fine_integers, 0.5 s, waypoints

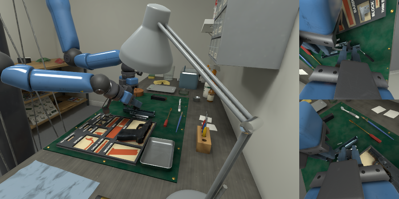R 530 147 86, 41 72 -56, 86 -51 -1, 20. L 470 187 80, 1 0 -100, -86 51 -1, 19. Base. Camera 765 -539 374, -23 91 -34, 96 26 5
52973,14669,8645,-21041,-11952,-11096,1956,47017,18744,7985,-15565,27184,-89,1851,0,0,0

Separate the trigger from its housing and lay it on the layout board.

53262,14467,8635,-21061,-12045,-11214,38,46217,19149,7934,-15517,27286,11,0,-3,-20,-2
